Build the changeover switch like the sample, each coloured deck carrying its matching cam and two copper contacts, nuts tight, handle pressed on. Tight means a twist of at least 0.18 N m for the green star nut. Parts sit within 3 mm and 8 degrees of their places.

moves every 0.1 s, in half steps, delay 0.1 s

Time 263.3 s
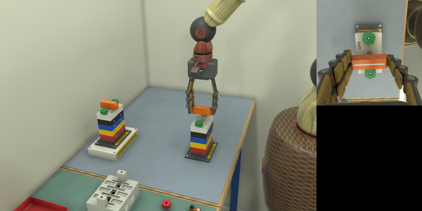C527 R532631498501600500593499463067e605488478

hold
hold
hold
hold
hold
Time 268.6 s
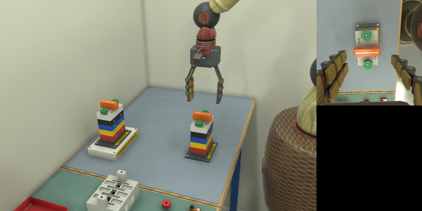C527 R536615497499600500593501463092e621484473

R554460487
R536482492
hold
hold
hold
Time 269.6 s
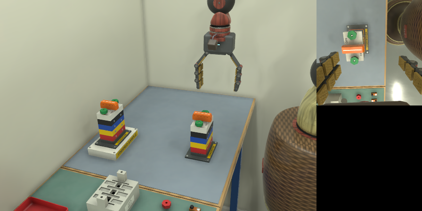C527 R545609495500600500593500463110e630483470

hold
hold
hold
hold
hold
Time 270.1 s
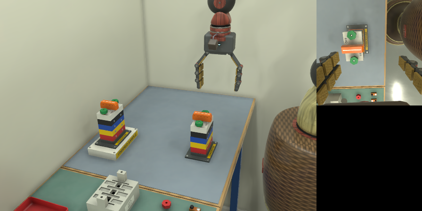C527 R545608494500600500593500463110e630483470

hold
hold
hold
hold
hold
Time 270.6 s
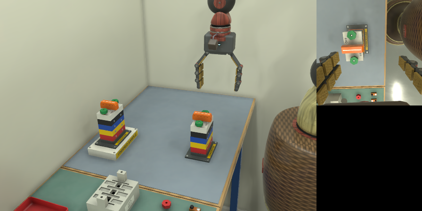C527 R545608494500600500593500463110e630483470

done
